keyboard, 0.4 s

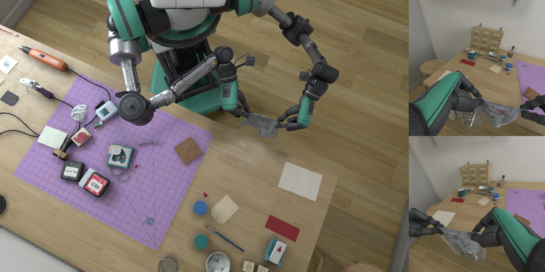R 147 896 332, 61 74 -27, -39 0 -92, 0, tips 15 39 125, 17 53 126, 7 45 63, -10 43 56, -22 42 51. L 259 902 291, -66 74 -13, -20 -1 98, 0, tips 15 -37 126, 17 -49 125, 6 -45 63, -10 -43 56, -22 -42 51. Camera 1046, 0 96 27, 100 0 0

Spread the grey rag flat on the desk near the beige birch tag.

R> a57 r24 s33 k1 q7 l2 L> a54 r34 s23 e2 l1
